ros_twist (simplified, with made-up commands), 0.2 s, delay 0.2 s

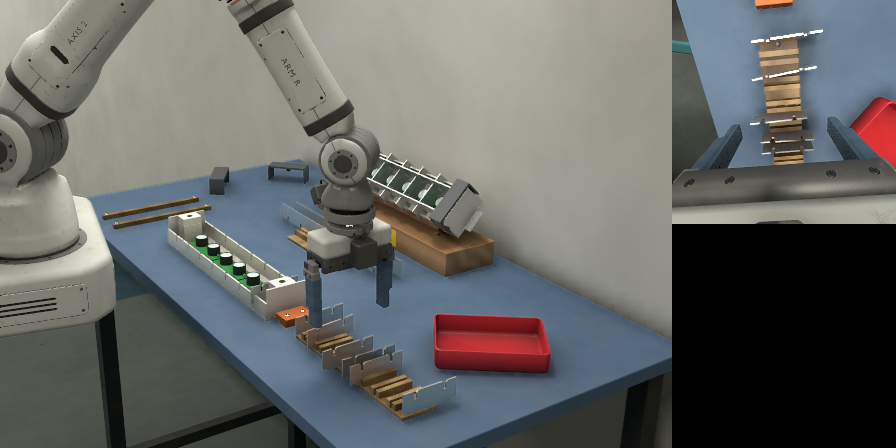R 469 -267 89, 1 0 -100, 98 21 1, 103. Base. Camera 35 -1371 670, 33 87 -36, 94 -35 0

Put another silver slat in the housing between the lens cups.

twist: {linear: {x: 0.017, y: -0.079, z: -0.047}, angular: {x: 0.00, y: 0.00, z: 0.00}}
gripper: {position: 0.103}
cmd_vel: {linear: {x: 0.000, y: 0.000}, angular: {z: 0.00}}
